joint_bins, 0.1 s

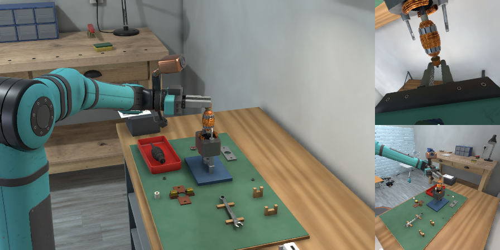R joints -61 0 113 -93 78 114, 551 439 248, 96 -28 -3, 28 96 0, 18. Camera 218 -686 728, 21 88 -43, 97 -24 -1

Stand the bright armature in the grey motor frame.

128 128 128 128 128 128 0
